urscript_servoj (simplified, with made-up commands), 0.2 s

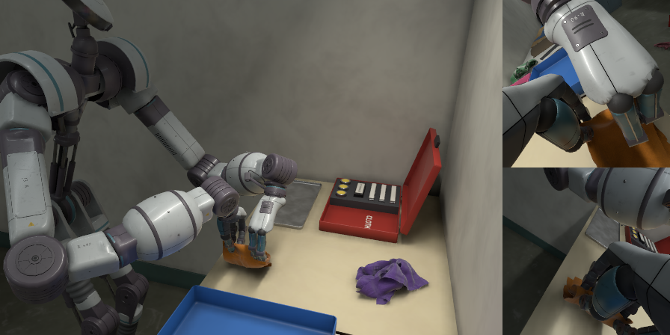R joints 60 41 -60 113 74 -65 -32, 551 -26 87, 3 0 -100, 3 100 0, 1, tips 21 50 151, 30 70 153, 6 72 153. L joints 50 14 -32 96 59 -90 -45, 640 -31 86, -2 0 -100, -4 100 0, 0, tips 22 -51 151, 29 -71 153, 6 -70 153. Torso joints 511. Base. Camera 974 -1063 802, -30 87 -38, 94 33 0
right: servoj([1.0514, 0.7212, -1.0386, 1.9663, 1.2845, -1.1363, -0.5652])
right: rq_move(253)
right: set_thumb([0.021, 0.050, 0.151])
right: set_index([0.030, 0.070, 0.153])
right: set_middle([0.006, 0.072, 0.153])
left: servoj([0.8651, 0.2504, -0.5517, 1.6721, 1.0228, -1.5773, -0.7885])
left: rq_move(255)
left: set_thumb([0.022, -0.051, 0.151])
left: set_index([0.029, -0.071, 0.153])
left: set_middle([0.006, -0.070, 0.153])
set_torso([0.511])
set_base([0.000, 0.000, 0.0000])

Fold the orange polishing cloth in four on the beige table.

right: servoj([1.0312, 0.7481, -1.0341, 1.9551, 1.2996, -1.1169, -0.6075])
right: rq_move(255)
right: set_thumb([0.023, 0.061, 0.147])
right: set_index([0.029, 0.065, 0.151])
right: set_middle([0.006, 0.070, 0.152])
left: servoj([0.8613, 0.2280, -0.5713, 1.6460, 0.9997, -1.5488, -0.7949])
left: set_thumb([0.023, -0.061, 0.147])
left: set_index([0.029, -0.063, 0.151])
left: set_middle([0.006, -0.068, 0.151])
set_base([0.000, 0.000, -0.0001])
